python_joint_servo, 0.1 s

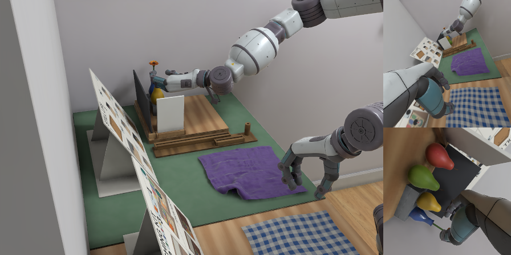R joints 88 41 -101 77 -29 -57 32, 954 -362 172, 66 -76 -2, 75 66 -3, 39, tips 21 28 154, 30 88 155, 6 88 155. L joints 94 87 -94 131 70 -39 8, 502 314 208, 0 1 -100, -76 65 0, 39, tips 21 -28 153, 30 -88 155, 6 -88 154. Torso joints 499. Base. Camera 705 1078 807, 8 -85 -51, -100 -10 1
right.servo_j([1.544, 0.710, -1.765, 1.343, -0.513, -0.991, 0.554])
right.gripper.move(0.039)
right.move_thumb(0.021, 0.028, 0.154)
right.move_index(0.030, 0.088, 0.155)
right.move_middle(0.006, 0.088, 0.155)
left.servo_j([1.639, 1.520, -1.635, 2.295, 1.227, -0.682, 0.146])
left.gripper.move(0.039)
left.move_thumb(0.021, -0.028, 0.153)
left.move_index(0.030, -0.088, 0.155)
left.move_middle(0.006, -0.088, 0.154)
torso.move(0.499)
base.move(0.000, 0.000, 0.000)

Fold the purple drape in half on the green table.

right.servo_j([1.547, 0.760, -1.740, 1.511, -0.370, -1.048, 0.512])
right.gripper.move(0.059)
right.move_thumb(0.021, 0.016, 0.154)
right.move_index(0.030, 0.099, 0.155)
right.move_middle(0.006, 0.100, 0.155)
left.servo_j([1.592, 1.427, -1.653, 2.321, 0.892, -0.720, 0.569])
left.gripper.move(0.059)
left.move_thumb(0.021, -0.016, 0.153)
left.move_index(0.030, -0.099, 0.155)
left.move_middle(0.006, -0.099, 0.154)
